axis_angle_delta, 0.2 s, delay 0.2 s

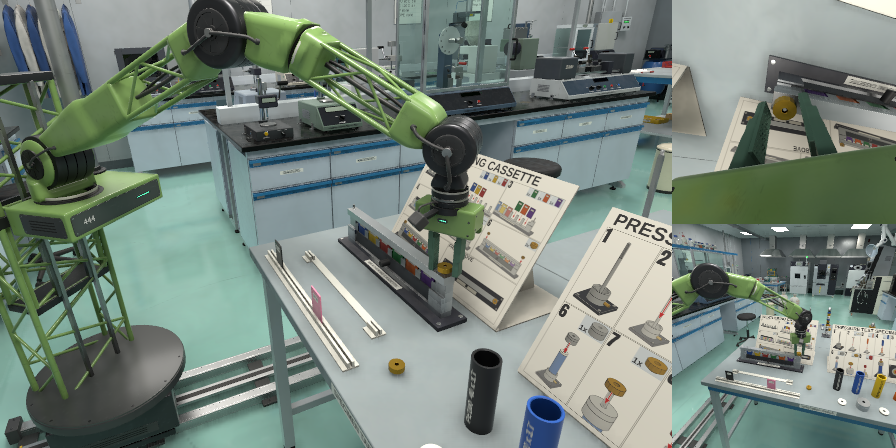R 1105 -124 106, 0 0 -100, -94 35 0, 36. Base. Camera 1138 -853 519, -29 87 -40, 95 30 -4

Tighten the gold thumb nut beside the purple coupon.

position: 0.0 0.0 0.0; rotation: 0.00 0.00 1.00 36.8
